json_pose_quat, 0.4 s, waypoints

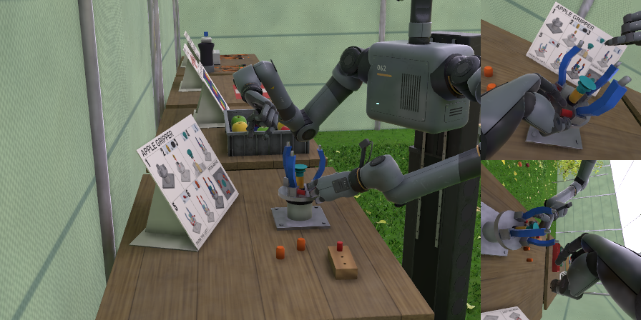R 543 -139 1097, 63 37 -68, -35 92 18, 16, tips 16 24 123, 26 69 125, 6 44 75, -13 40 66. L 448 18 954, -28 -83 -48, -96 25 13, 11, tips 16 -27 124, 25 -66 125, 6 -44 74, -13 -41 65. Base. Camera 1457 1176 1510, -52 -80 -29, -84 55 -2
{"right": {"position": [0.543, -0.139, 1.097], "rotation": [0.369, -0.130, 0.908, 0.151], "gripper": 0.016, "thumb": [0.016, 0.024, 0.123], "index": [0.026, 0.069, 0.125], "middle": [0.006, 0.044, 0.075], "ring": [-0.013, 0.040, 0.066]}, "left": {"position": [0.448, 0.018, 0.954], "rotation": [0.434, 0.551, -0.663, 0.264], "gripper": 0.011, "thumb": [0.016, -0.027, 0.124], "index": [0.025, -0.066, 0.125], "middle": [0.006, -0.044, 0.074], "ring": [-0.013, -0.041, 0.065]}, "base": [0.000, 0.000, 0.000]}

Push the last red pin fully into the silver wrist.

{"left": {"position": [0.456, 0.041, 0.968], "thumb": [0.017, -0.027, 0.124], "index": [0.026, -0.066, 0.125], "middle": [0.006, -0.044, 0.073], "ring": [-0.013, -0.041, 0.066]}}
